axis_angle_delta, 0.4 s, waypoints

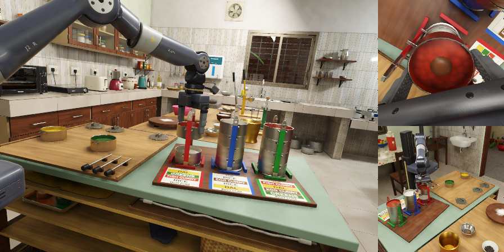R 452 -479 143, 0 0 -100, -69 -72 -1, 95. Base. Camera -318 -499 316, 98 3 -22, 5 -99 9

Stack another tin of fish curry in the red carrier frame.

position: 0.0 0.0 -4.8; rotation: -0.62 -0.78 0.07 0.1; gripper: 8.4
base: 0.0 0.0 0.0
